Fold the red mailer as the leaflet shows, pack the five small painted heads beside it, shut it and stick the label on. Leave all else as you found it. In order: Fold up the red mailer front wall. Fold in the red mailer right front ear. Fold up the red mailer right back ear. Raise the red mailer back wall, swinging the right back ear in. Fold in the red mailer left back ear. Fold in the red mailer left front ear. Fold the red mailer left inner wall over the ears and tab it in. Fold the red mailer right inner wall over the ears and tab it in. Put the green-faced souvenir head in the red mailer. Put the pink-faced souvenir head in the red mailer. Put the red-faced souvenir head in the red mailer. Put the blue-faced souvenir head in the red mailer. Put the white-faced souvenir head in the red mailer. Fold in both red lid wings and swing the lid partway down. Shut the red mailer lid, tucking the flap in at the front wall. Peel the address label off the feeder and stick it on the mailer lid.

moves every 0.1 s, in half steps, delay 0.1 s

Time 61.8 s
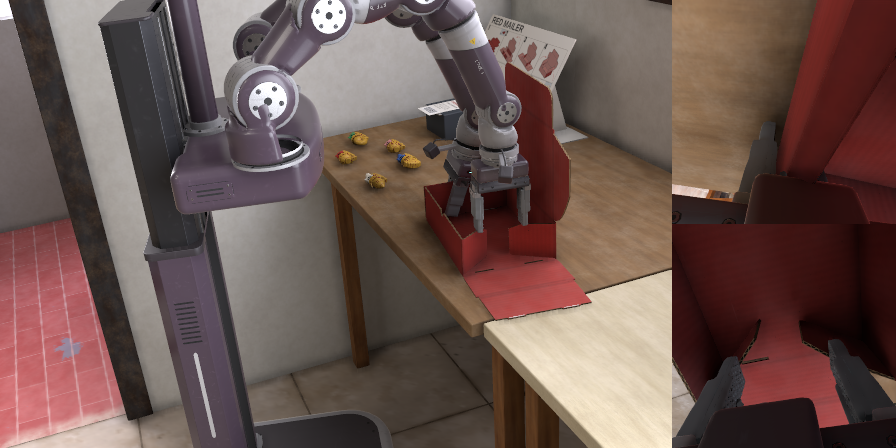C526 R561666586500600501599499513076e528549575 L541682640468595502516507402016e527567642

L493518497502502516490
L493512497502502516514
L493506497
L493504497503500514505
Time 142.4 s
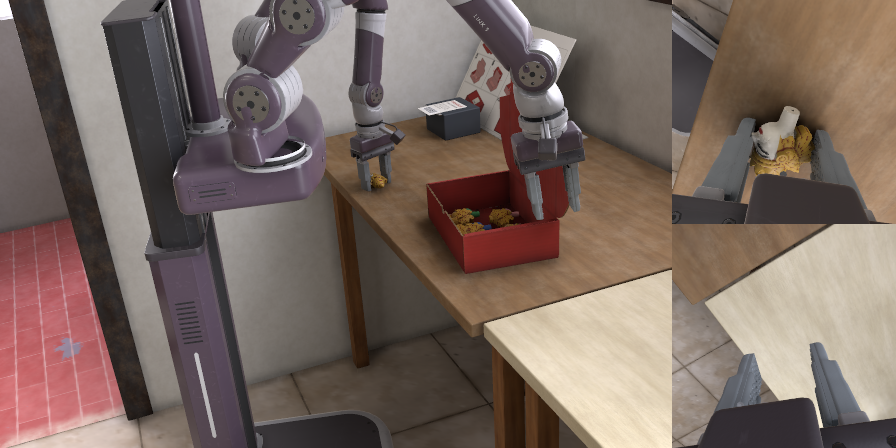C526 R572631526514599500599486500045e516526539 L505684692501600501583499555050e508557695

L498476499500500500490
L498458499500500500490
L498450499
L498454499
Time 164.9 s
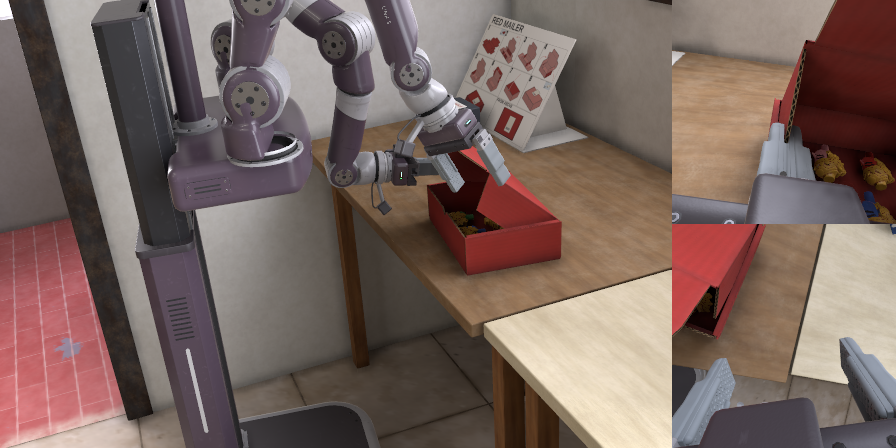C526 R548630559544590498565466432094e496515562 L544655639597516516516501401002e496578624

R503472503492484510500
R503472503492484510500
R504474501494484509500
R504476506499482508500
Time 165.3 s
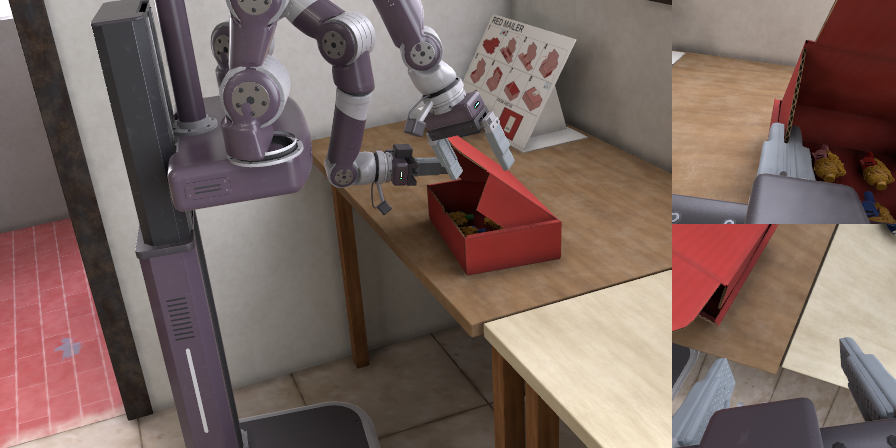C526 R550624559538592498575468443094e492512562 L544655639597516516516501401002e496578624

R501478509503480508500
R501476509504478506500
R502474512500476506500
R503470520496472509500
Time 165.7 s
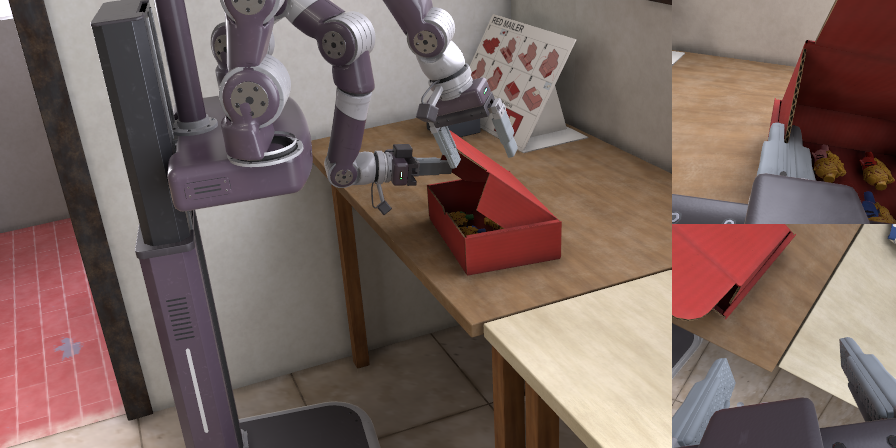C526 R550620560533594504584472453094e489511562 L544655639597516516516501401002e496578624

R500472526492468510500
R498476532490468509500
R497482540488468508500
R495488545489468506500
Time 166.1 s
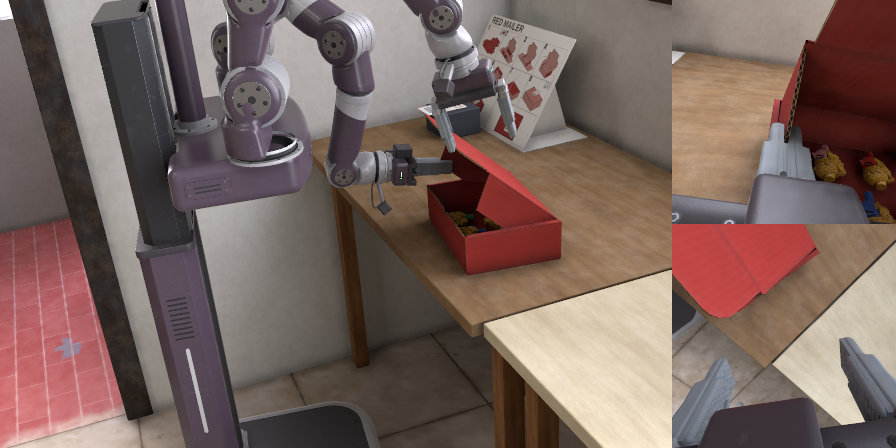C526 R551614567524597505595477479094e487509564 L544655639597516516516501401002e496578624

R494492553491468505500
R496496563493466506500
R501500569493468506500
R504504572494474504500
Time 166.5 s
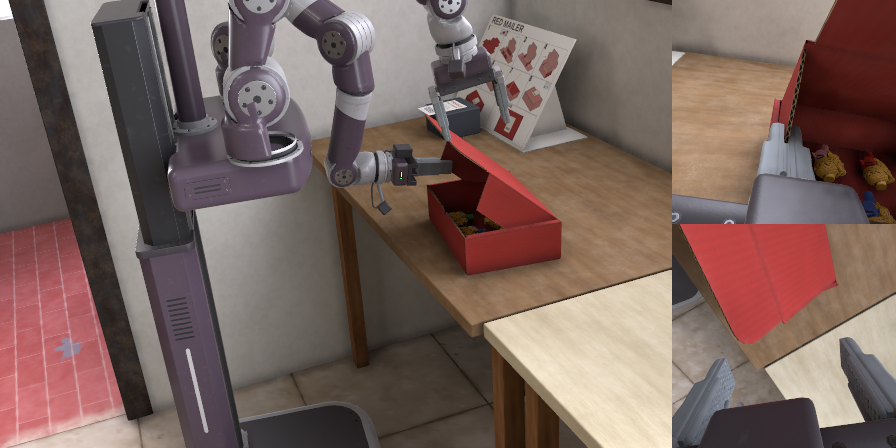C526 R550613579519598503598481505094e488509569 L544655639597516516516501401002e496578624

R514510574497486501500
R523514578500494500500
R530518587
R534520593
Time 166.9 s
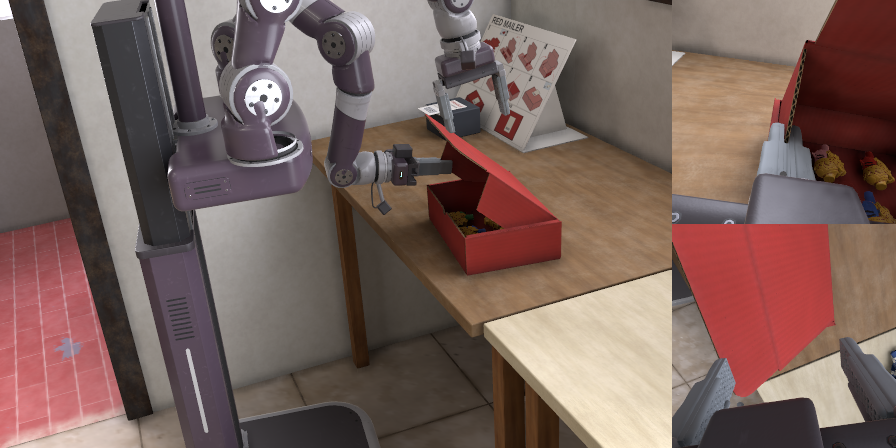C526 R554616596517599501597483516094e494513577 L544655639597516516516501401002e496578623

R526516575503500499500
R510508534
hold
R498498499
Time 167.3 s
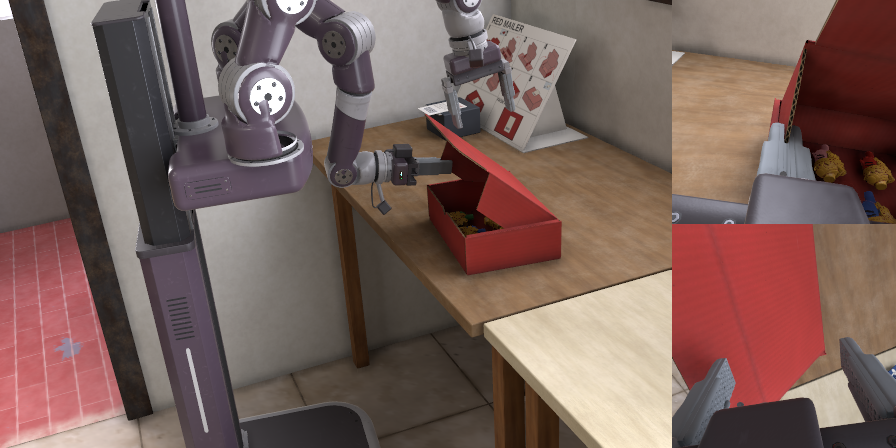C526 R558619609517599502597483516094e500518584 L544655639597516516516501401002e496578623

hold
R492506499500498500500e506492502
R480520490500496500500
R471530486
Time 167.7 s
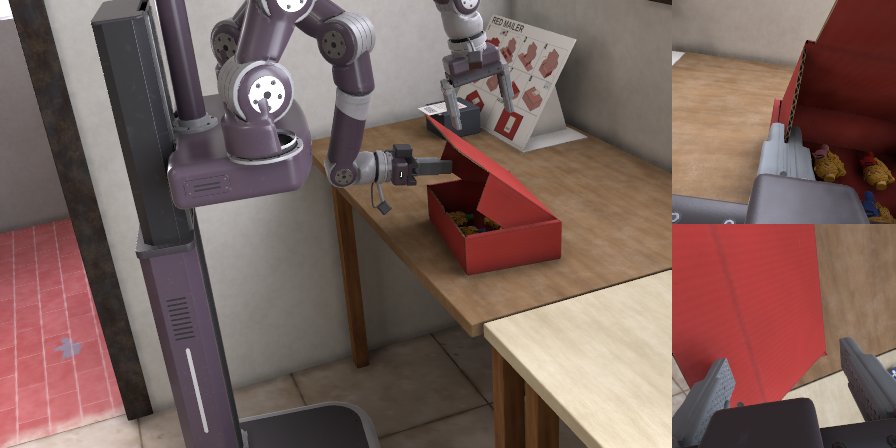C526 R557620608517599503597483517094e500518584 L544655639597516516516501401002e496578623

R468534489500500504500
R472534493499500508500
R478540496497500512500
R484546496497498512500
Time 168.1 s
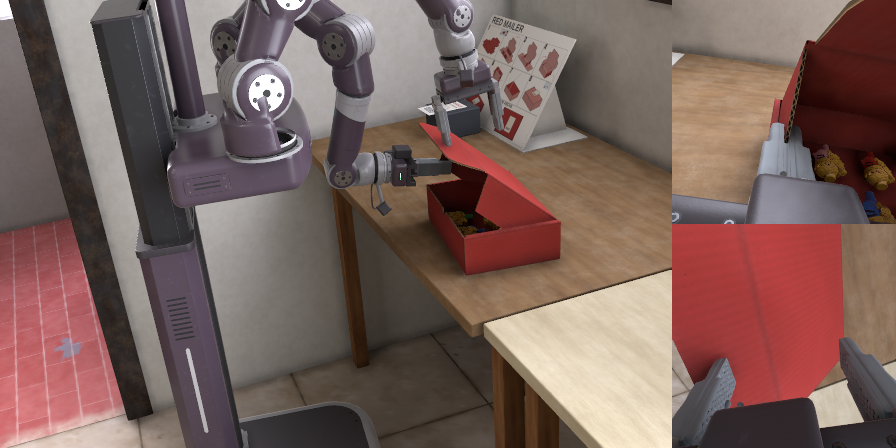C526 R552627606513599502598487517093e501518585 L544655639598515516516501401002e496579623

R492550499497500514500
R498548499496500516500
R504548500498500516500
R509546499498500516500
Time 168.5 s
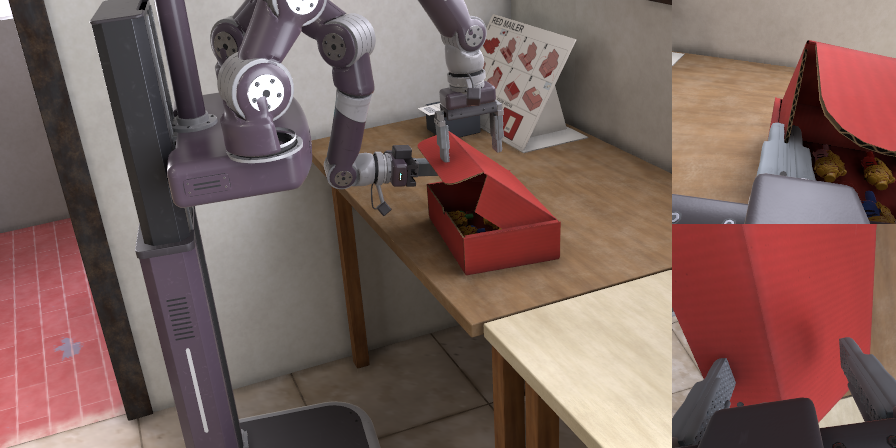C526 R551637606501600500598499517094e509525587 L544655639598515516516501401002e496579623

R513544501496500516500
R516540502497498514500
R520532504497498512500
R514520503499500508500
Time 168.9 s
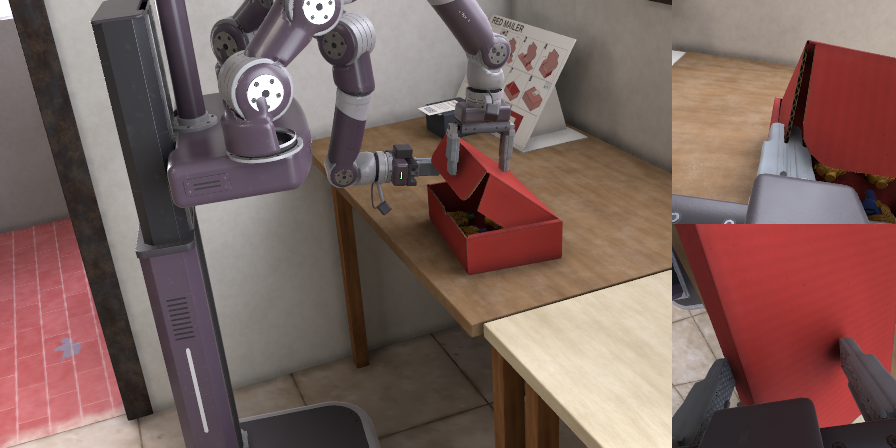C526 R554645606487599497597513518094e518536589 L544655639597516516516501401002e496578623

R506510500
hold
R500506500
hold
L498496499499502497528
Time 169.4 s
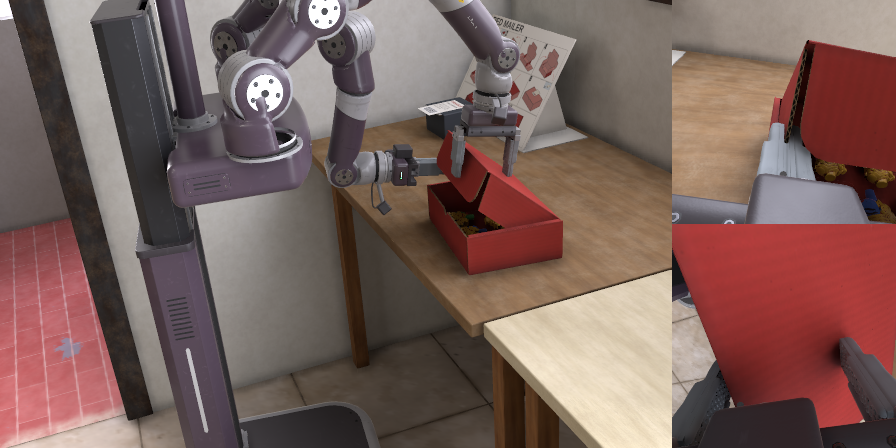C526 R556647606484599497597516518094e521540590 L544655639597516516516501401002e496578623

hold
hold
L502496494498500499500
L501496496
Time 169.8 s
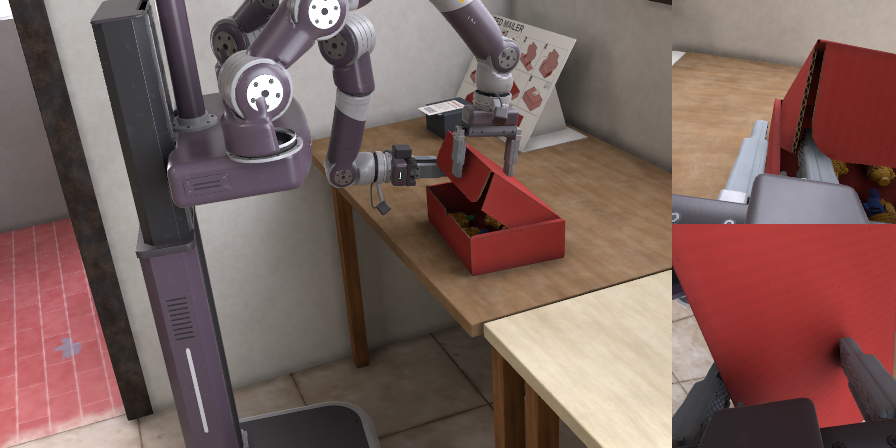C526 R556647606485599497597515518094e521540590 L544655640598516516516501401029e497579624

Le510500491
Le521504485
Re502502501 Le524506482
L491500494
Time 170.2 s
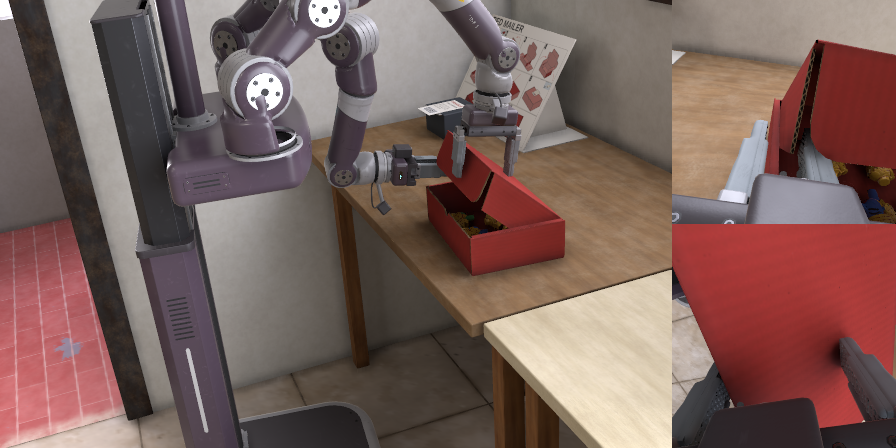C526 R556647606485599497597515518094e521540590 L544655639597516516516500401029e499579622

L474506490
L460512486498498499500
L456516487500496500500
L461514495e474522462
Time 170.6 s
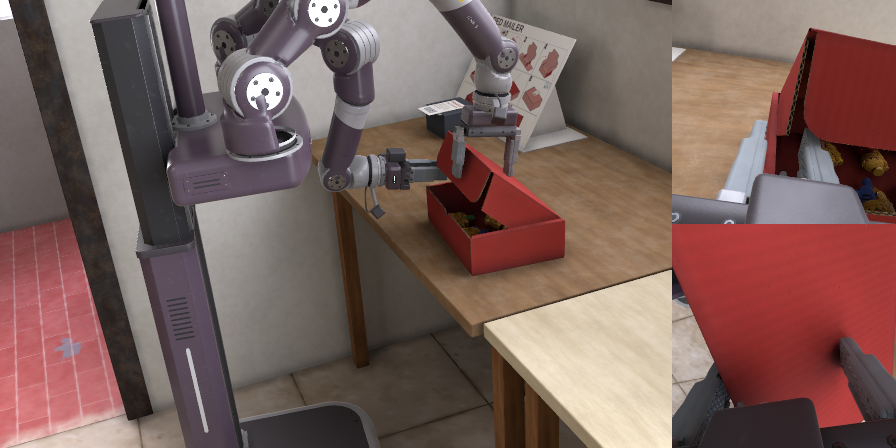C526 R556647606486599497597515518094e521540590 L539657637597516516516500401030e497582616

L463510513e490524477
L466502538e506524500
L471494562e526522536
Re503504499 L480490572498500499500e538514567
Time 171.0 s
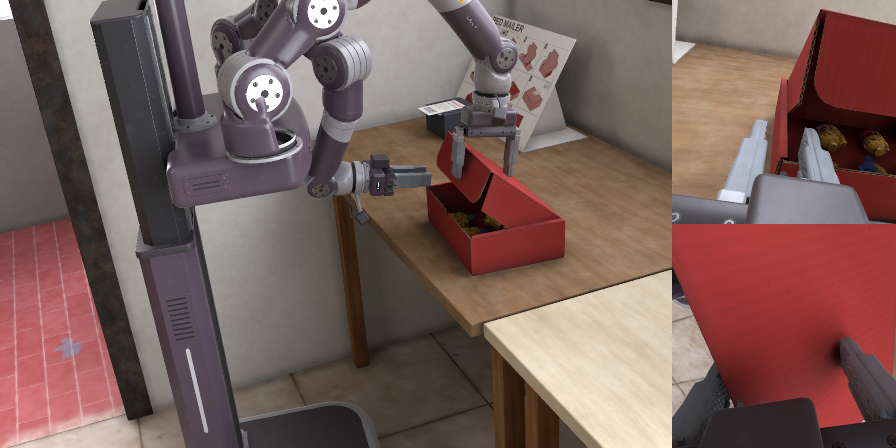C526 R556647606486599497597514518094e520540590 L531659640597516517517500402030e494587612

L489490565492498499500e538508578
R497510503501500496500e502504501 L495488556484496498500e533496584
R493524502503500482500e497502501 L500484554475496497500e528486597
R489532500506500474492 L502486550472494495500e523486595
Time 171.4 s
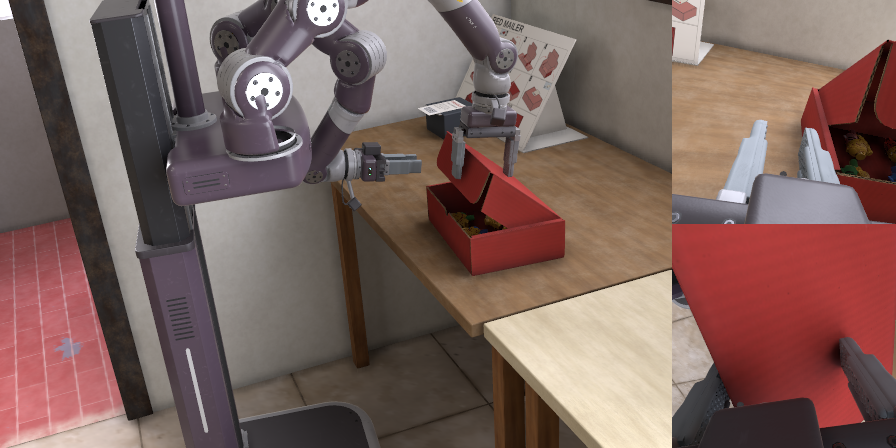C526 R556648606488599497598512518094e520539590 L528657654597517518519494402030e502588628

R487528499507500477500e492496499 L500488537475494497500e507482574
R488522497505500483500e496500500 L504490523479496498500e498480555
R488520497504500484500 L503492519481498499500e495484550
R486524497 L504490523477496497500
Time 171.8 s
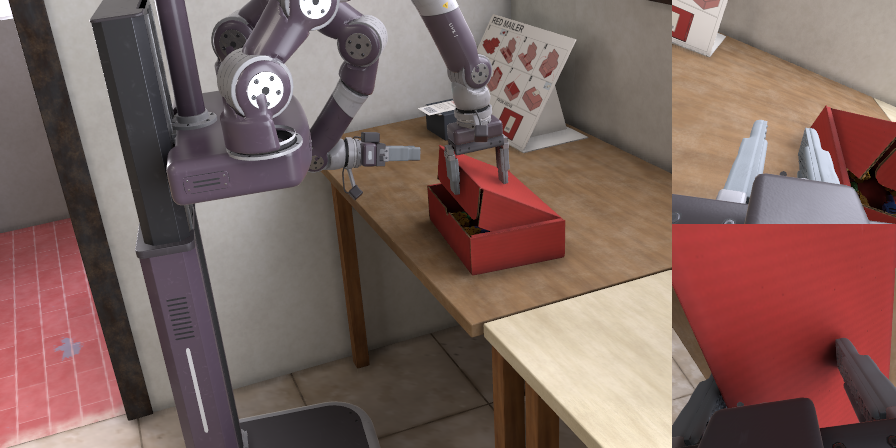C526 R555654606507600502598493518087e517537590 L529654662597518518522475406030e504584645

R480528496498500506500e504510501 L503488531471494497500e491476565
R478534496496500516504e505516504 L505488536467494497500e483472575
R484536496496502520500 L505486536467494497500e483472575
R491534496496502520500 L505490530473496498500e483476560
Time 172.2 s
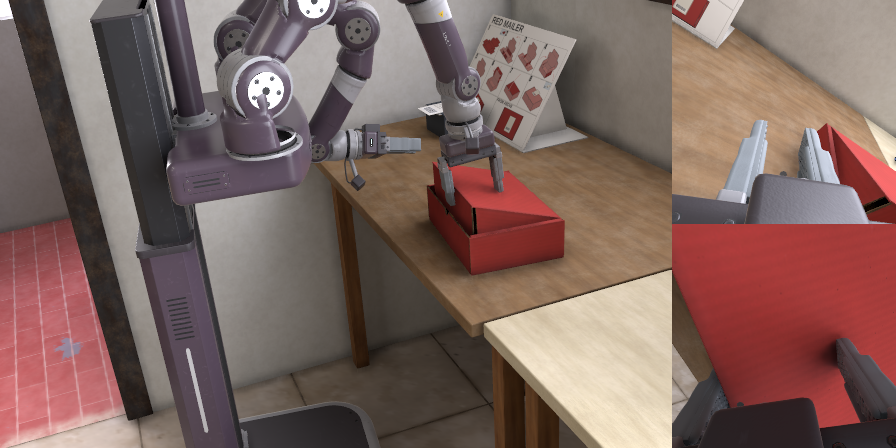C526 R552658606510599502598489518089e517540591 L529653668596519518525458413030e502579659

R494526498497500512500 L504494512
R494520498 L500498500498500499500
R494512498
L498498499
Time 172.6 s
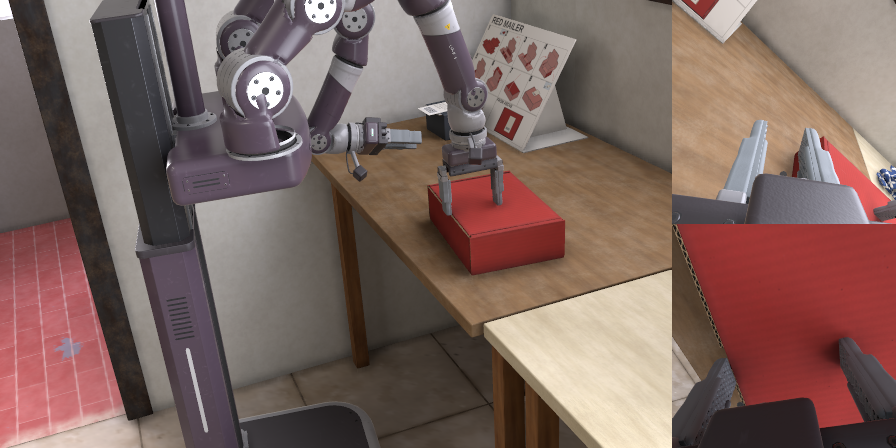C526 R551664606502600500598498518093e520545592 L530651673596521517526444421030e500576666

hold
hold
hold
hold
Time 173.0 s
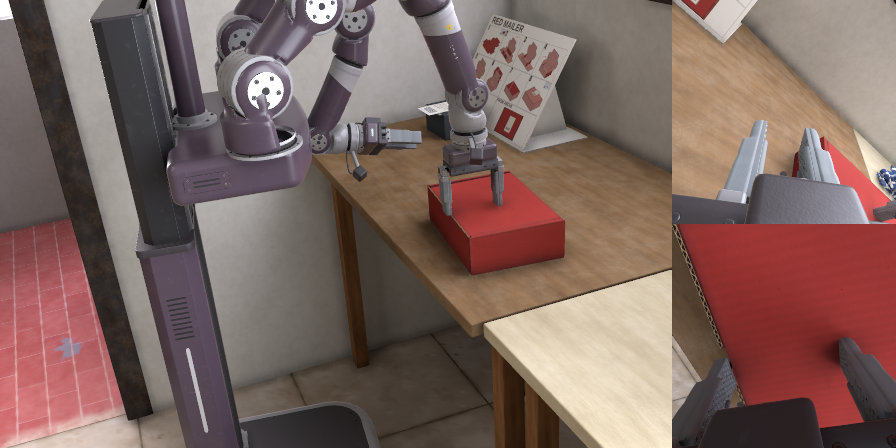C526 R551664606501600500598499518093e520545592 L530651673596521517526444421030e500576666

R496484499 L502500544484494496500e476494566
R496462499499502502500 L503502589471490493524e457492625
R502454505500508500500 L501502610466488493500
R504466506499514502460 L500502610466488493500
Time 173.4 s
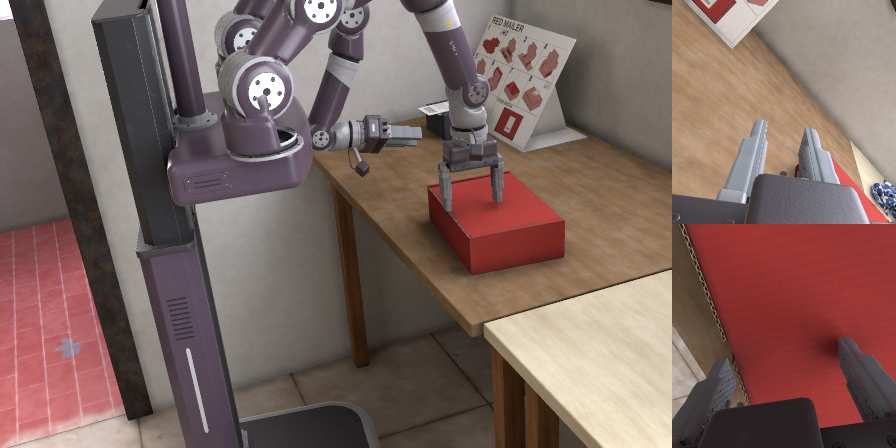C526 R551660605501600500599499517092e519542592 L531652682596520519528435429034e495575679

R510476506500522500460 L501502606466488493500
R515480506500528500460 L501502600468488494500
R513486505500528500478 L501500578474488494500
R511492504500524500500 L501500558480490496500
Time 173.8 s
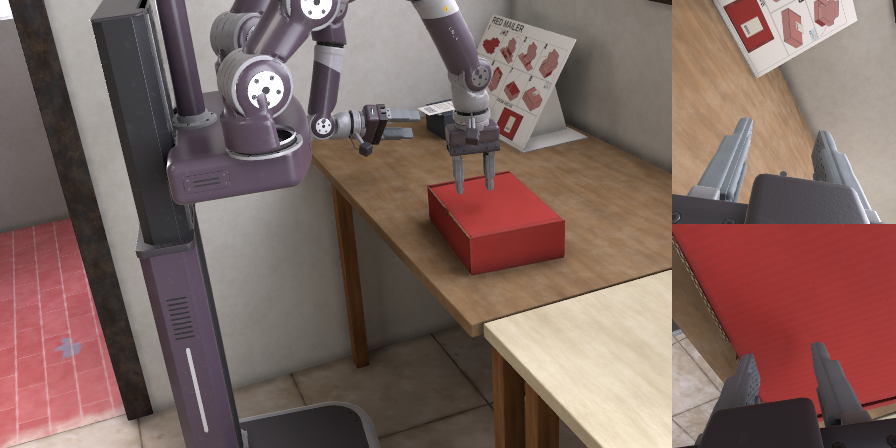C526 R553654607500600500600500501037e518539591 L532653706595520523529417451054e484574701

R509494504500520500500 L501500552484492498500
R509494504500520500500 L500500554484494498500
R510492506501526498500 L502502572476492495500
R514490508501532498500 L502502591471488493500
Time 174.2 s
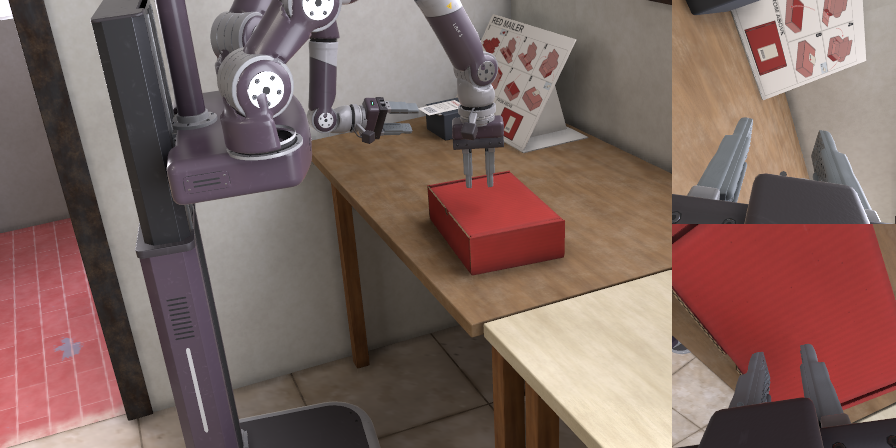C526 R555653609500600500599500484030e518539592 L532653719595520526528410466054e479573708

R516490508500536500500 L501502601468486494500
R516492508500536500500 L501502601468486494500
R514492508501534498500 L503502600466486493500
R514492508501534498500 L504502594468486494500
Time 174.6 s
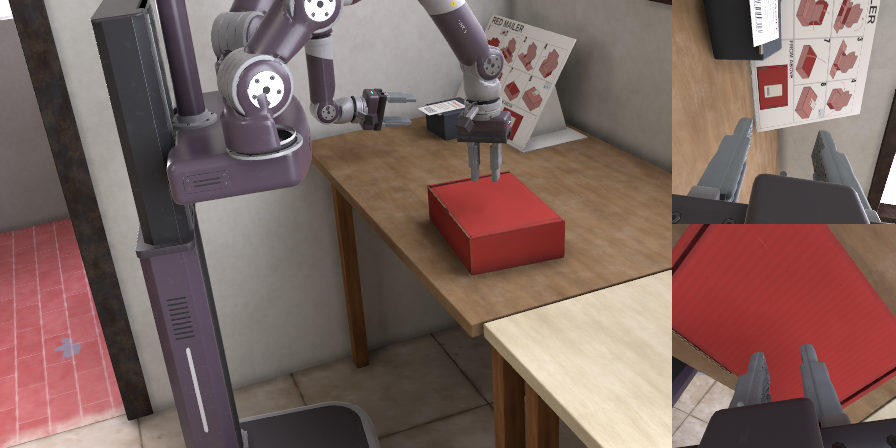C526 R559651611500600500591500458030e519540592 L533654741593521529524403491054e474574717

R516490508500534500500 L499498556482492497500
R517490507502536501500 L498496516
R515492506503536499500
R516492508501534498500
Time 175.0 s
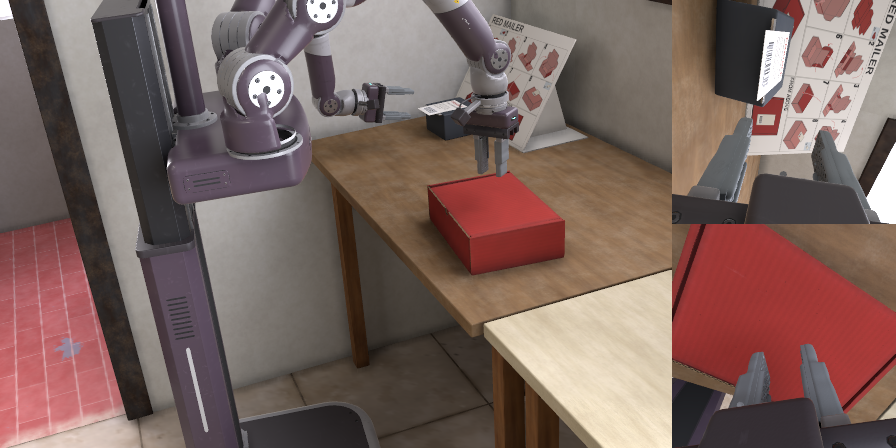C526 R562649613500600500576500435030e519541593 L533655754592523531521403508054e472575721

R516492508500534500500 L499498497
R516492508500534500500
R514492508501536498500
R516490508501536498500
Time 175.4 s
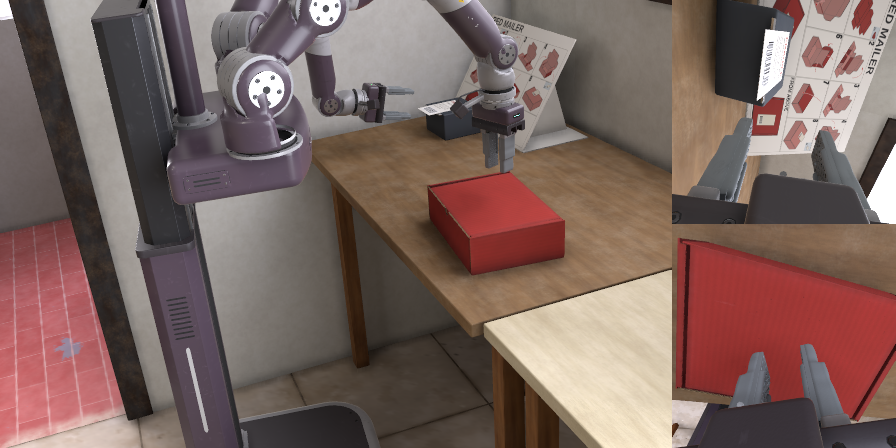C526 R566648616501600500556500417030e521543594 L533655754592523532522403507054e472575721

R514490508501534498500
R514490508501534498500
R516490508500534500500
R516492508500532500500
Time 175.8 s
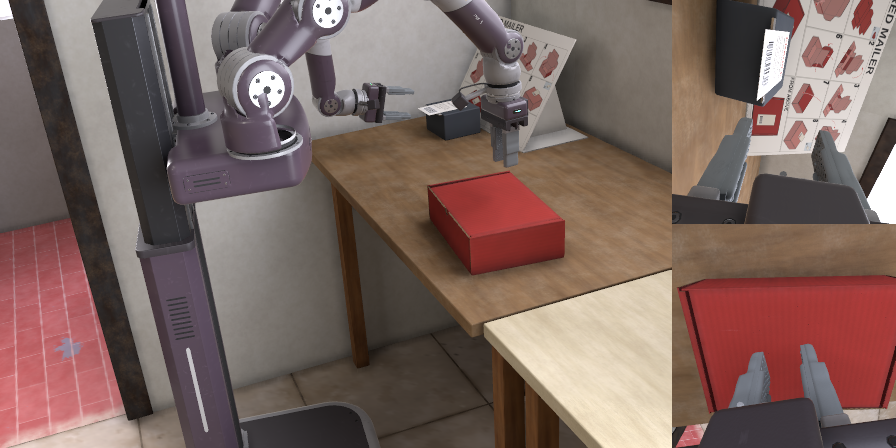C526 R570646618502600500531499405030e521544595 L533655754592523532522403507054e472575721

R507496503501520498500
hold
hold
R498498499
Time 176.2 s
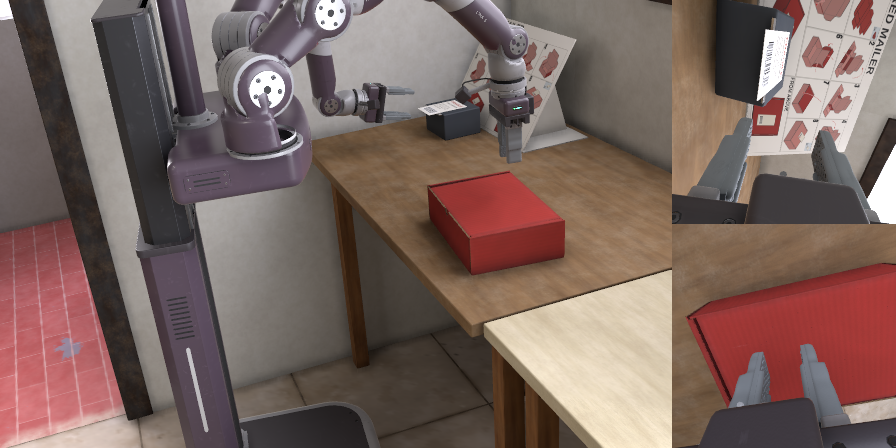C526 R572645619502600500516499401030e522545595 L533655754592523532522403507054e472575721

hold
hold
R499498497 L500496496
hold
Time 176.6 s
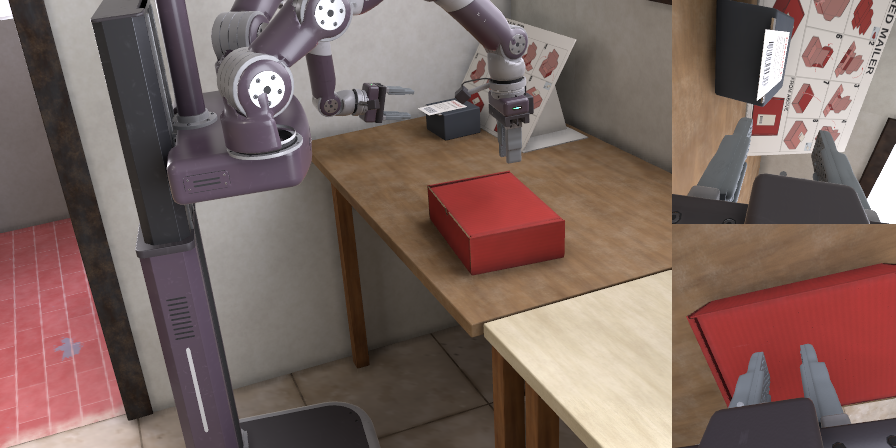C526 R572645620502600500516500401030e522545595 L533655754592523532522403507054e472575721

hold
hold
L510518523502500490500
L521538549506500481470
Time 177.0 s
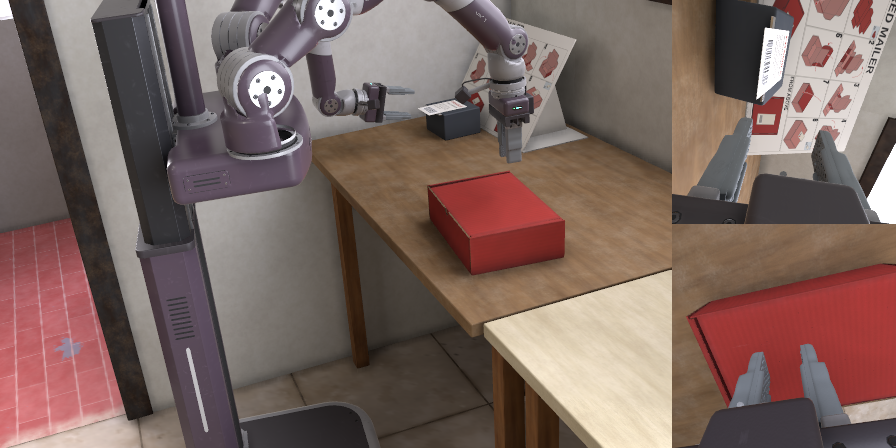C526 R572645619502600500516500401030e522545595 L534655755592522532520402507054e472574721

L524546555506500479500
L521540549508500480500
L521526534506498485500
L523514518504498491500
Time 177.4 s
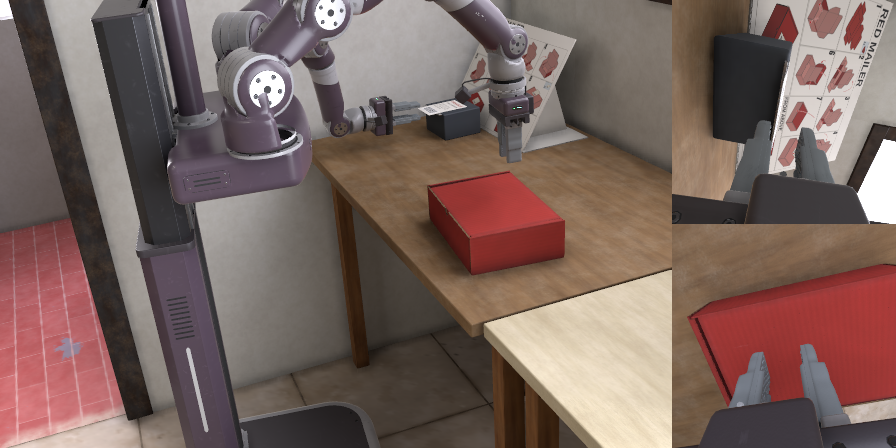C526 R572645620502600500516499401030e522545595 L540665766595505532505400502024e472596722

L524506510503498493500
L522502509502498494500
L513500505
hold
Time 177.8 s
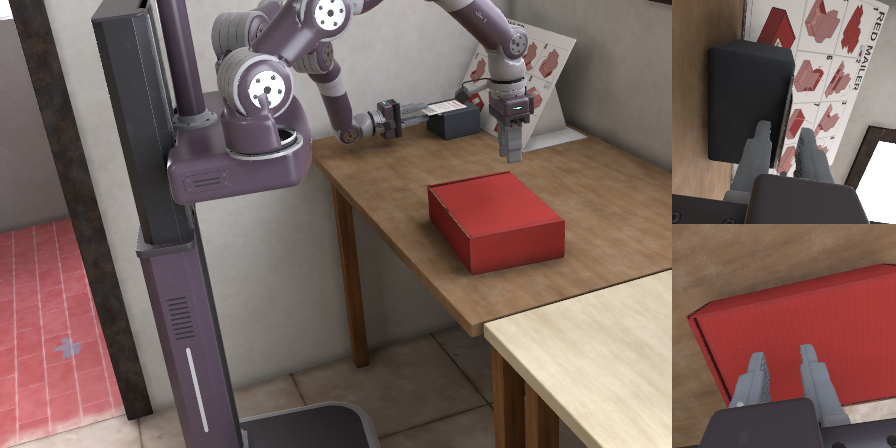C526 R572645619502600500516500401030e522545595 L545667769595500532500400500024e474606721

hold
hold
hold
L499498497500500500476
hold
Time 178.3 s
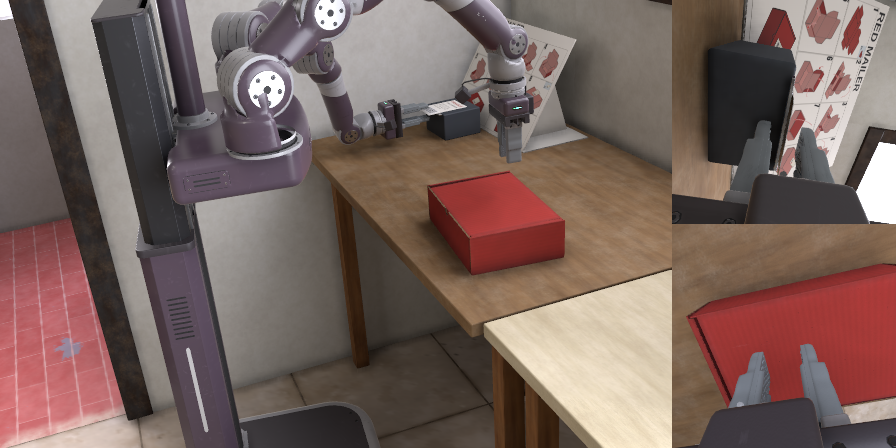C526 R572645619502600500516500401030e522545595 L545667769595500533500400500022e474606720

hold
hold
L497492497
L493476495
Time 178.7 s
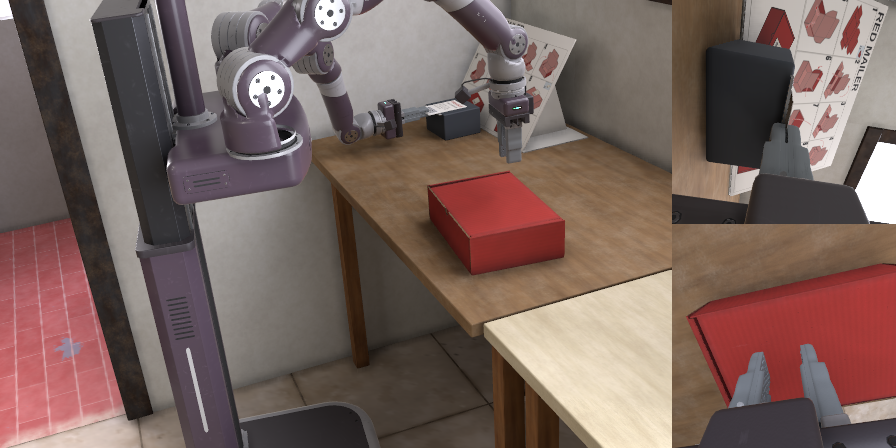C526 R572645619502600500516500401030e522545595 L545666769595500532500400500000e474606720

L481458493
L467448487
L459442484
L455442484
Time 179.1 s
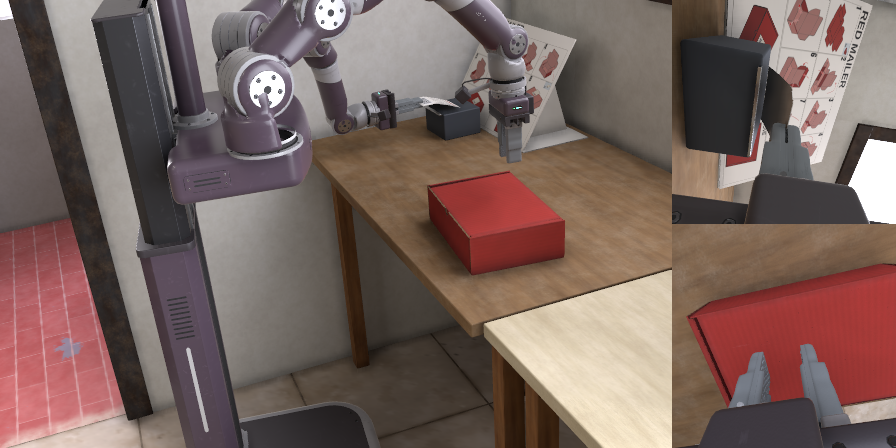C526 R572645619502600500516500401030e522545595 L540657768594500533500400500000e473596722

L465456486
L483476493
hold
hold
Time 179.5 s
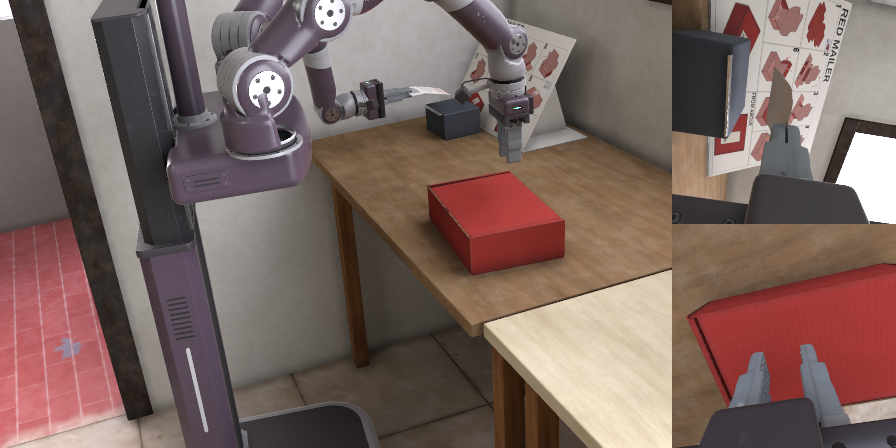C526 R572645619502600500516500401030e522545595 L535650766594500533500400500000e469586724

hold
L501496453499502502500
L507496406499504502500
L511494390499504502500
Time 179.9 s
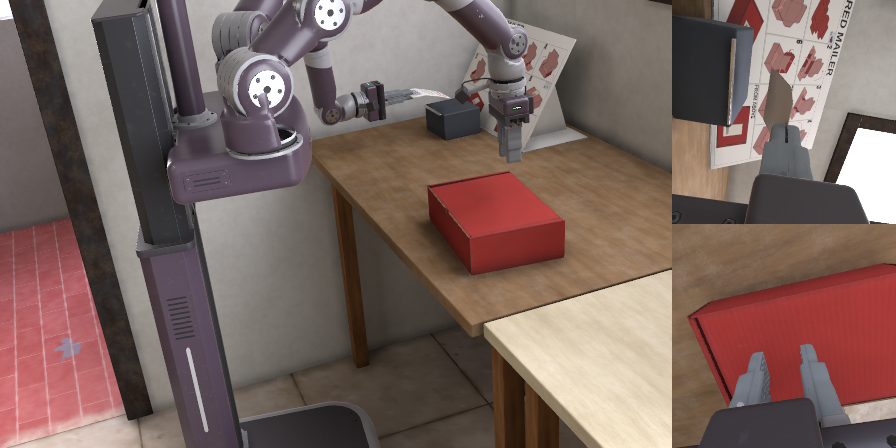C526 R572645620502600500516499401030e522545595 L535650759595501532501400501000e470584723

L511494390500506504500
L510494392
L510496392499506502500
L511496390499506502500
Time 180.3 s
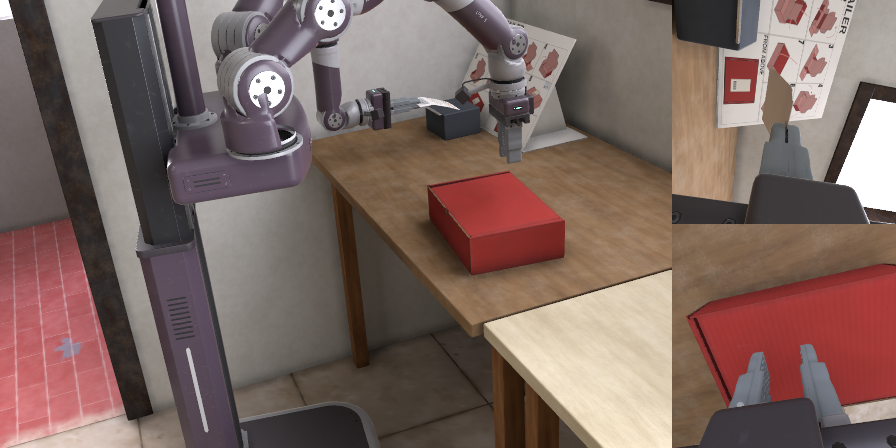C526 R572645619502600500516499401030e522545595 L538650735596505529505400501000e477579715

L511496390499506502500
L511496390499504502500
L511494390499504502500
L511494390499506504500
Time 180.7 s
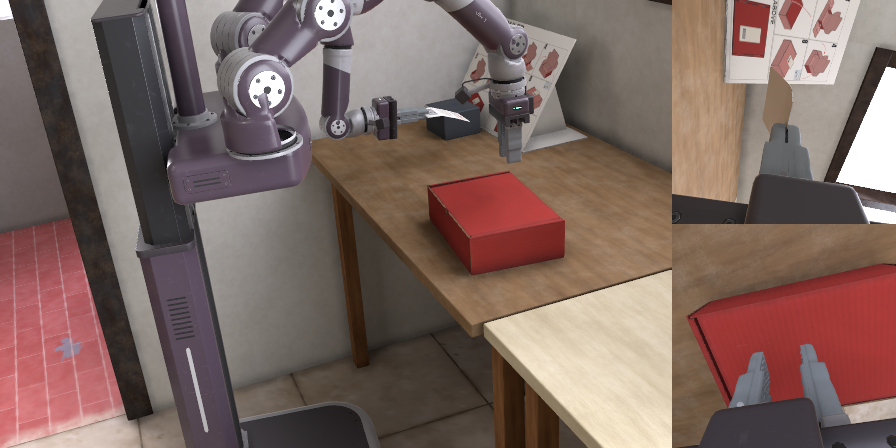C526 R572645619502600500516499401030e522545595 L540649712596508526507400502000e487577704

L511496390499506504500
L510496392499504502500
L509496392499504502500
L510496392499506502500
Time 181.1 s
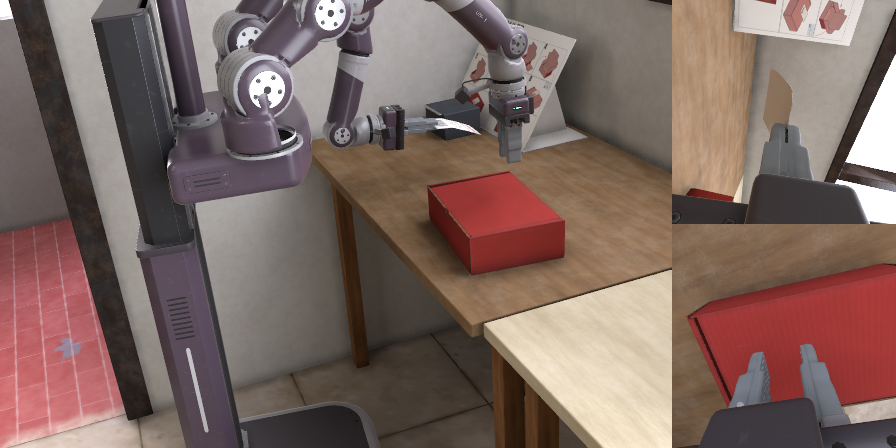C526 R572645619502600500516499401030e522545595 L543649688597511523511401502000e499576684

L509498390499506504500
L509498392499504504500
L508496393499504504500
L509496390499504504500
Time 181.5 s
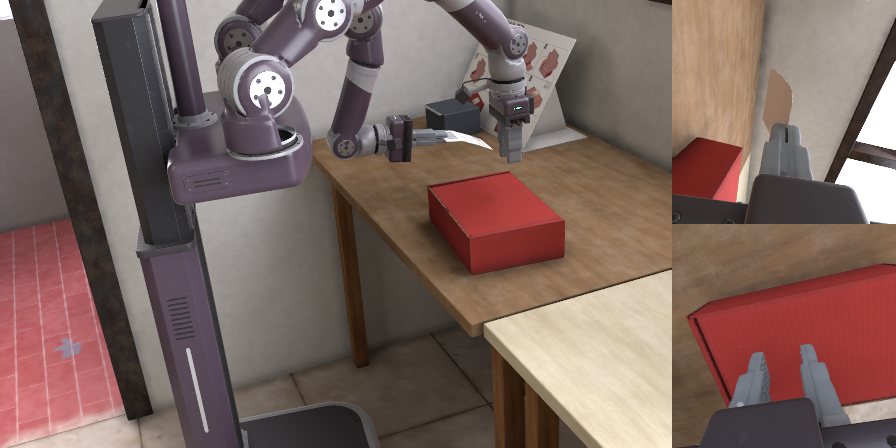C526 R572645619502600500516500401030e522545595 L546649665597514520513401503000e504574656

L509496392500504504500
L508496393500504504500
L508496400499504504500
L505498438
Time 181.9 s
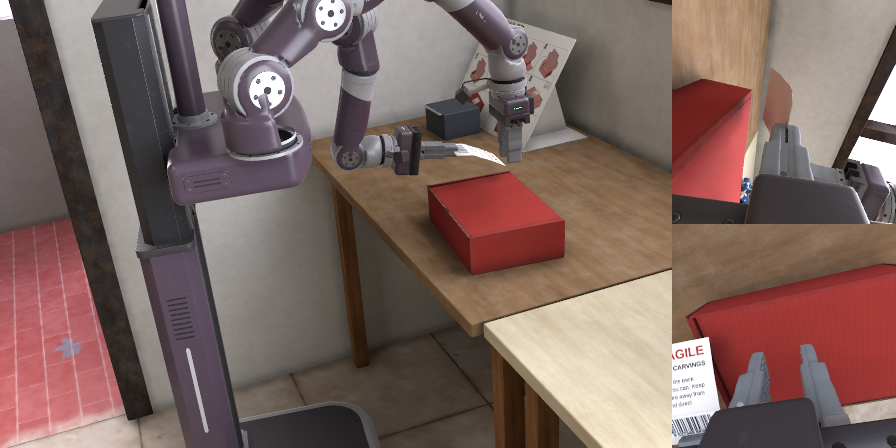C526 R572645619502600500516500401030e522545595 L548648644597516517516401502000e499571630

L502498479499502502500
hold
hold
L497498501
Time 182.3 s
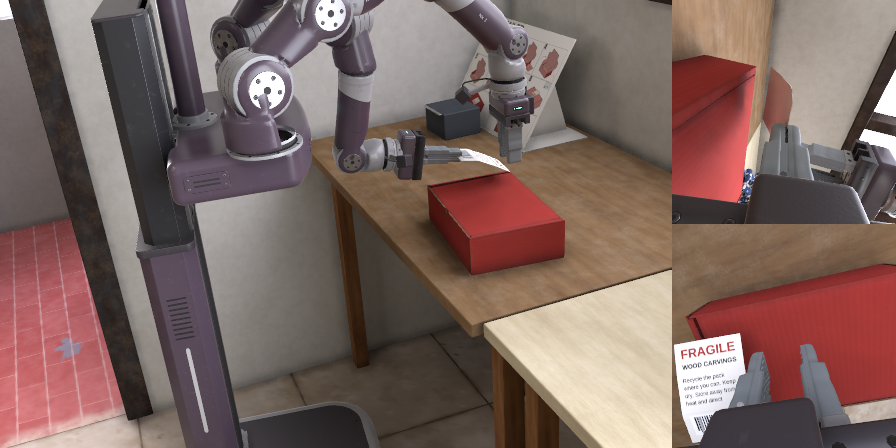C526 R572645619502600500516500401030e522545595 L549648636597518516518402503000e496569624

hold
L497498501
L497498503
hold
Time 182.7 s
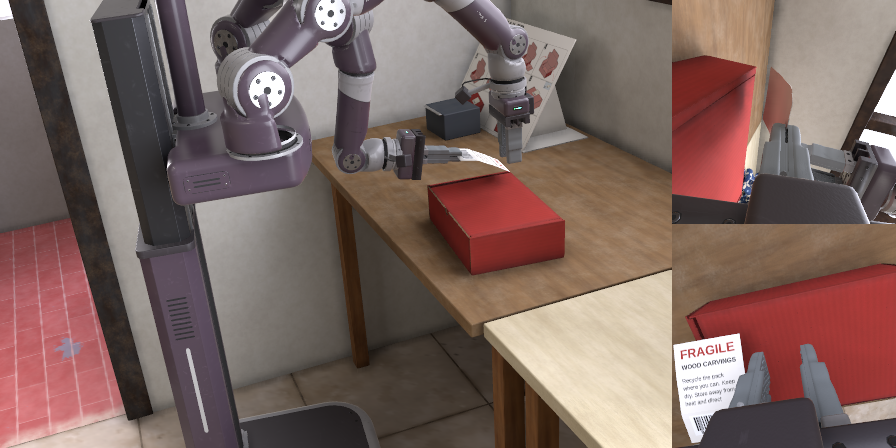C526 R572645619502600500516500401030e522545595 L549648636597518516518402503000e496569624

hold
hold
B500496501
B499485502
B498470504
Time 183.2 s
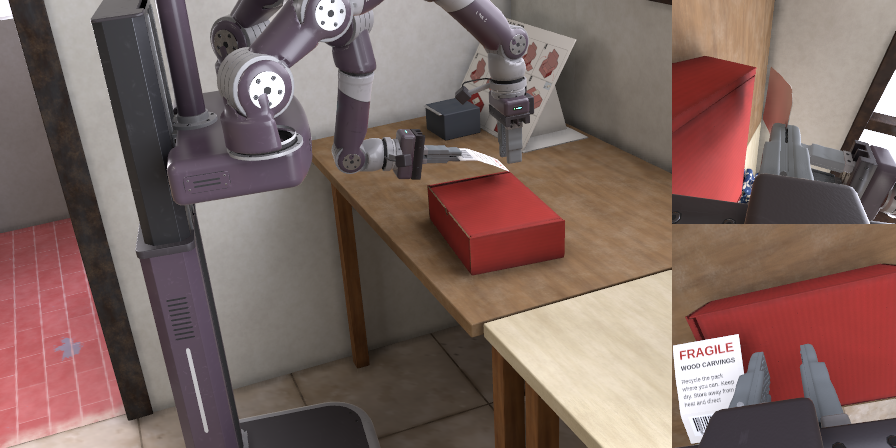C526 R572645619502600500516499401030e522545595 L548648637597518516517402503000e496569624

R499498491502500501500 B497457507
R499498487 B496449508
B496445508
B497448508
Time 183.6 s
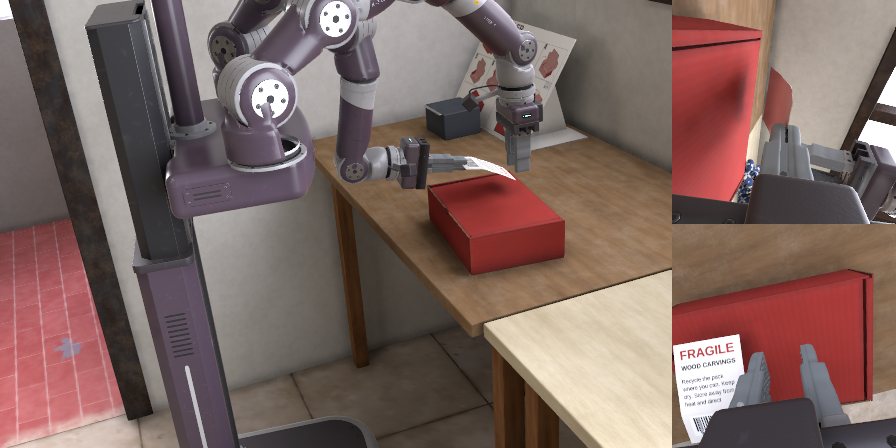C526 R574645604502600500518500402030e524545579 L550648621597518518517402503000e497569607

B497456507
B498470505
B499485502
hold
